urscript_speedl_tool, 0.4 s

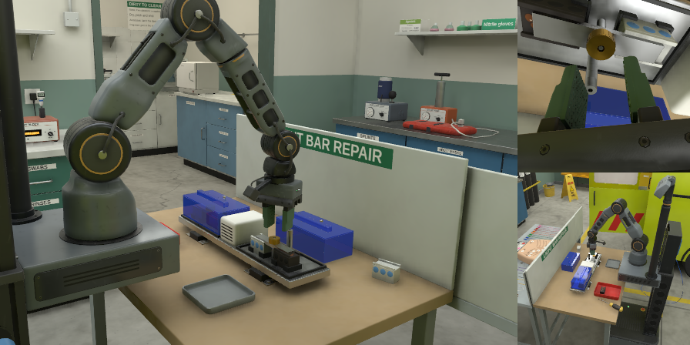R 52 391 1124, 0 100 1, -88 0 48, 37. Base. Camera 513, 0 23 97, 100 -2 0

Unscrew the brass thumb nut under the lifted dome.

speedl(in_tool([0.015, 0.001, 0.002, 0.00, 0.00, 0.08]), a=5)
rq_move(156)
set_base([0.000, 0.000, 0.000])
